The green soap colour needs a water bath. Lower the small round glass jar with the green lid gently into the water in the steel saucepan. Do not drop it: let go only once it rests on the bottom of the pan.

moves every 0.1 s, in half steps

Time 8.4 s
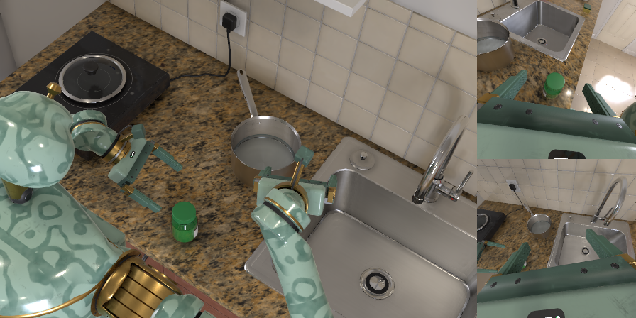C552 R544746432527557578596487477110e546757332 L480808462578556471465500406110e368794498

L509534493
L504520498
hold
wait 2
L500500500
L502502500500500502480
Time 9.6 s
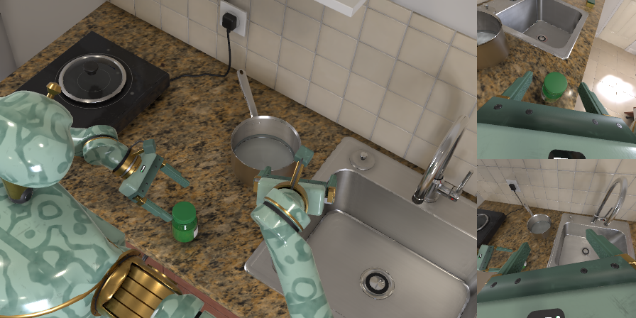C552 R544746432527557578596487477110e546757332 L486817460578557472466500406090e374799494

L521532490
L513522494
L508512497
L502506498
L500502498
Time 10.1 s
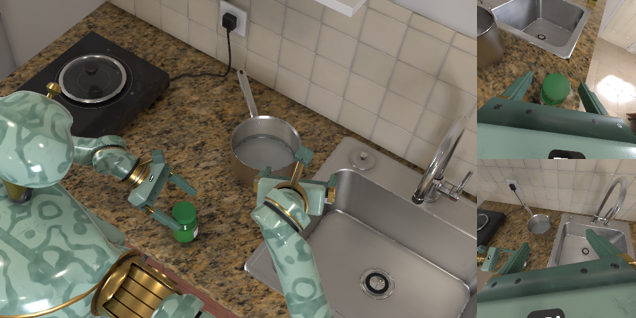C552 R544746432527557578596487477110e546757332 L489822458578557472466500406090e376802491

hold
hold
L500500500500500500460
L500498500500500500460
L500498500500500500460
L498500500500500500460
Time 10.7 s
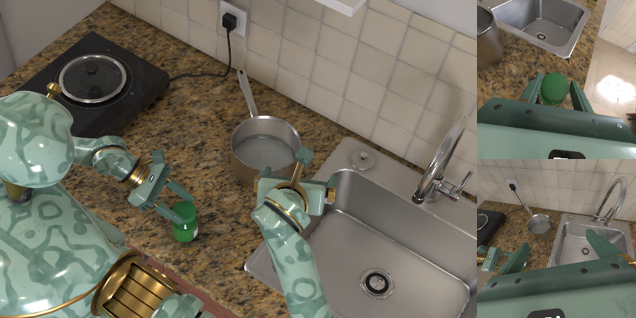C552 R544746432526557578596487477110e546757332 L489822458578557472466500406053e377802491

L498500500500500500490
L498500500500500500490
L500496500500500500490
L500488500
L500476500
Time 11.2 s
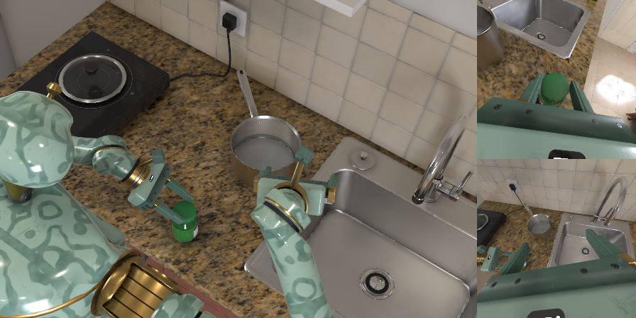C552 R544746432526557578596487477110e546757332 L489822458578557472466500406053e377802492

L502458502
L505440506
L511422513500496500500
L521414522500490500500
L534412538500484498500
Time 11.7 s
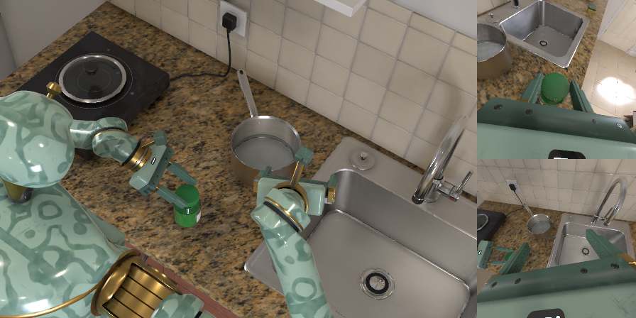C552 R544746432527557578596487477110e546757332 L491806461578557475469500405053e382796497

L548418553500480498500
L560434568500478498500
L569454575500478498500
L573472580500478498500
L573484582500478500500
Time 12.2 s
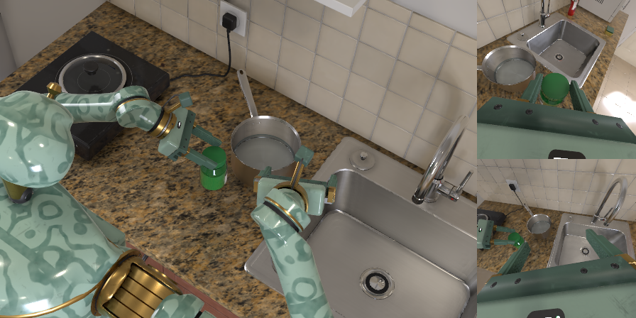C552 R544746432527557578596487477110e546757332 L507792478582557489487499401053e396787500

L574492586502478500500
L574496584502478498500
L574498584500476498500
L571500583500476498500
L567504577502480500500
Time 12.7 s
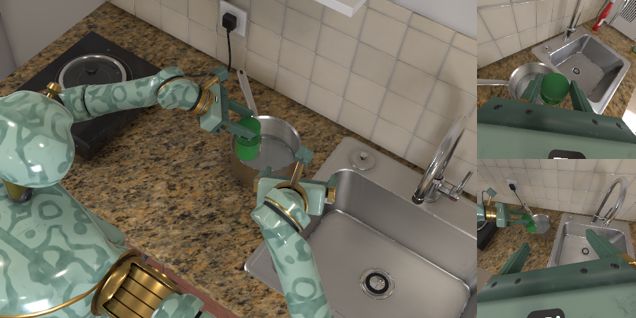C552 R544746432527557578596487477110e546757332 L527791500582557505507499400053e412781497

L558508568502482500500
L546510555500488500500
L535514542500492498500
L519516526
L507516513502496500500
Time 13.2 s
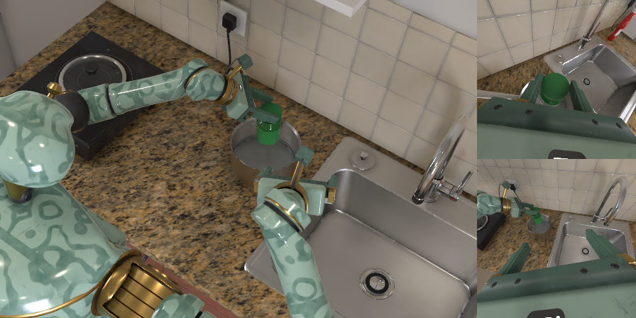C552 R544746432527557578596487477110e546757332 L539794513582556513516499401053e423776492

hold
hold
hold
hold
hold
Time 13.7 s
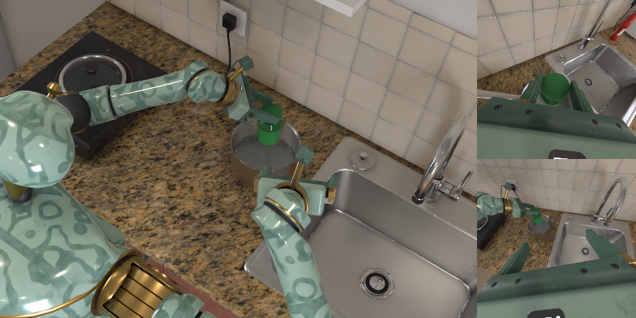C552 R544746432526557578596487477110e546757332 L539795513581557514517500401053e424776491

hold
hold
hold
L498504500
L498514498
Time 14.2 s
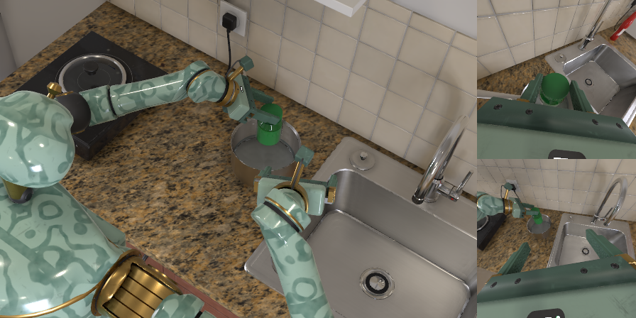C552 R544746432526557578596487477110e546757332 L539796513581557514517500401053e424776491

L498532498
L500546498
L500554500
L498556500
L498556498e502528480
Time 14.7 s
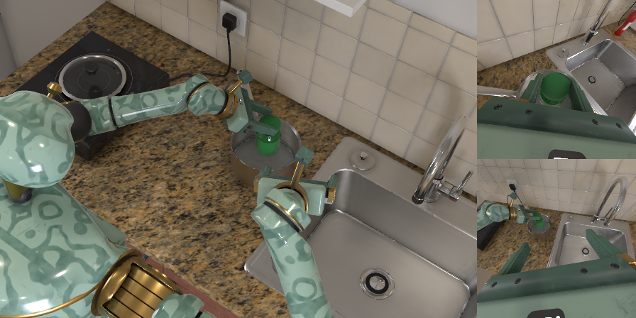C552 R544746432526557578596487477110e546757332 L539808513581557514517500401053e424782489

L498550498500500498500
L498542498
L498534500
L500524500
L500518498
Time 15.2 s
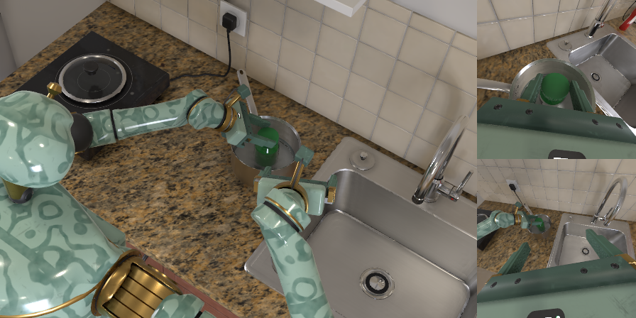C552 R544746432527557578596487477110e546757332 L539819513582556514517500401053e424786485

L500512498
L498508500
L498506500
L498506500
hold
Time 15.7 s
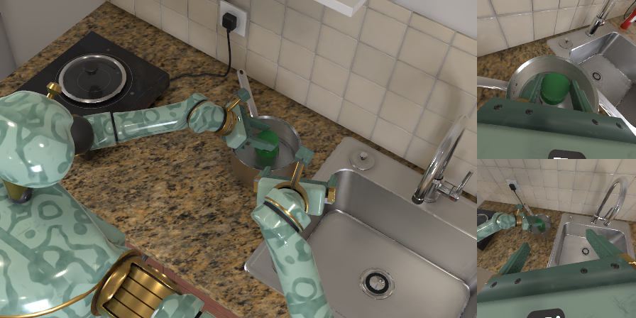C552 R544746432526557578596487477110e546757332 L539821513582556514517500401053e425787484

hold
hold
L500498500500500500500
hold
hold
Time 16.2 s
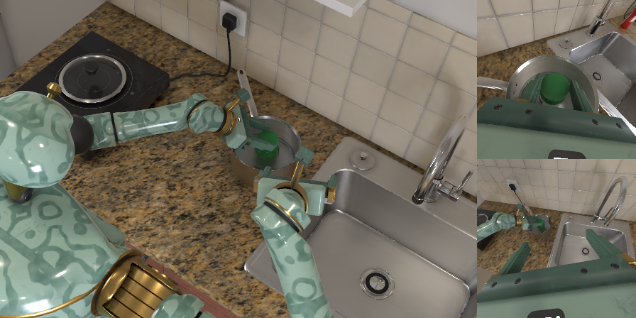C552 R544746432526557578596487477110e546757332 L539821513582556514517500401053e425787484

hold
L498500500500500500537
hold
hold
hold
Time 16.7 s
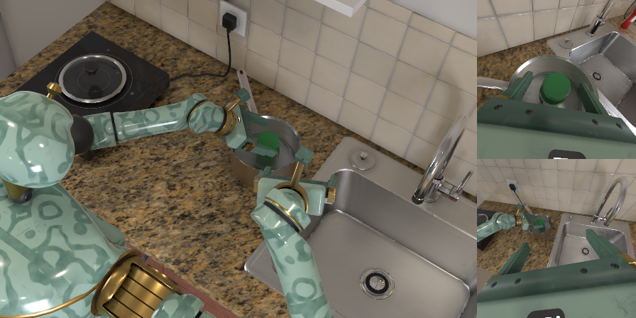C552 R544746432526557578596487477110e546757332 L539821513582556514517500401090e425787484

hold
L498494498
L496488498
L492474499
L486458498
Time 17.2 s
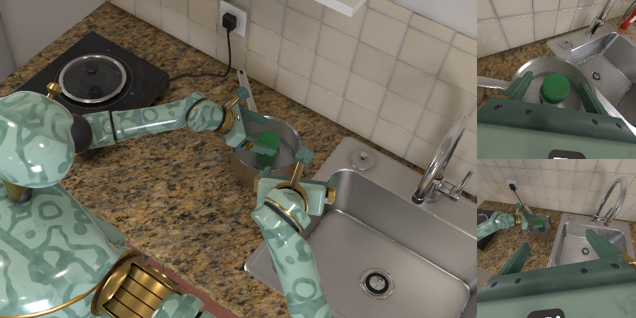C552 R544746432526557578596487477110e546757332 L538819513582556514517500401090e423787485

L477438494
L467426494
L457422493
L451422491
L451432489
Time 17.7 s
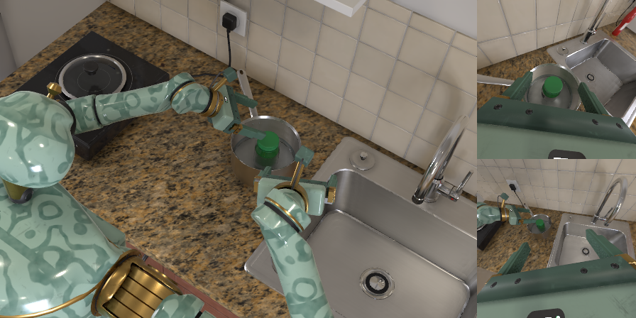C552 R544746432526557578596487477110e546757332 L529801512582556514517500401090e413785494

L457444491
L467462494
L477476496
L490488497
hold
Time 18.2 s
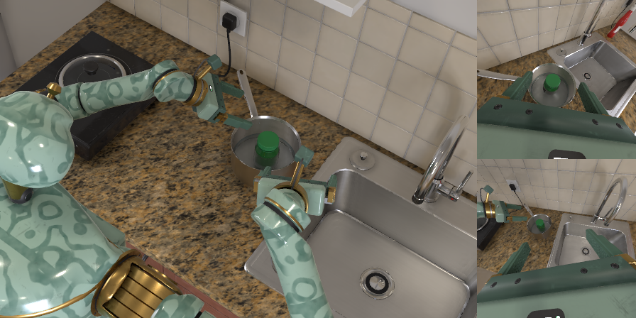C552 R544746432526557578596487477110e546757332 L522792510582556514517500401090e407783499

hold
hold
hold
hold
hold
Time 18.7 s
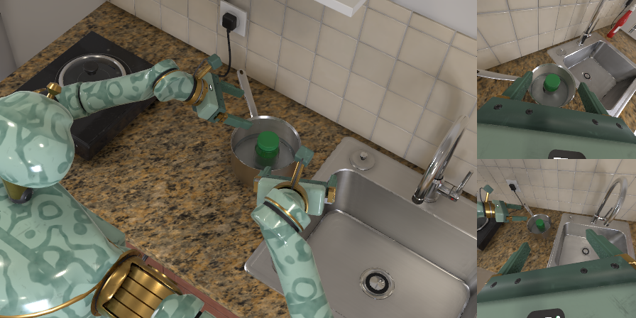C552 R544746432526557578596487477110e546757332 L522792510582556514517500401090e407783499

hold
hold
hold
hold
hold
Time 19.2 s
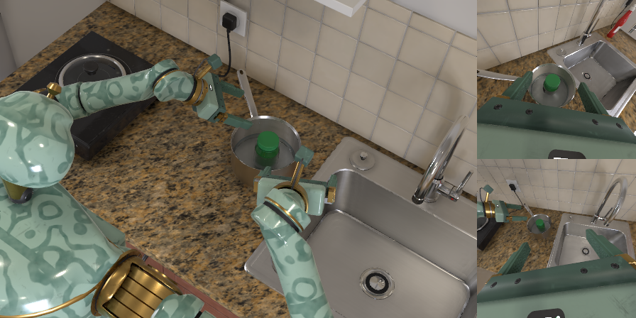C552 R544746432526557578596487477110e546757332 L522792510582556514517500401090e407783499

done
